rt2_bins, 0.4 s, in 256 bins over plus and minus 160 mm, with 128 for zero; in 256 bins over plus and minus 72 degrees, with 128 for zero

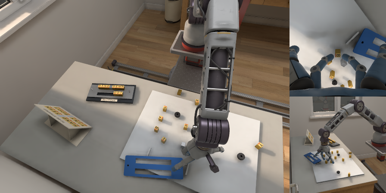R 944 162 54, -1 -1 -100, 67 -74 0, 126, tips 18 -98 131, 18 104 128, -18 19 146, -18 -19 147. Camera 1184 109 758, -50 -29 -82, -39 92 -8

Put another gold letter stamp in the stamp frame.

0 127 127 118 128 128 128 0 128 128 128 128 128 128 128 128 128 128 128 128
